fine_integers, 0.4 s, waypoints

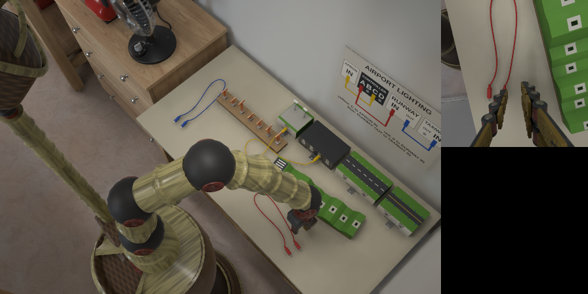R 450 -225 99, 1 1 -100, 100 -4 1, 24. Base. Camera 59 -480 1571, 23 40 -89, 78 -62 -8
45017,-22450,9880,22610,21771,214,2428,0,0,0

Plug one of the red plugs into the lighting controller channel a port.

41764,-27030,8164,23661,20684,-9,2428,21,0,-2
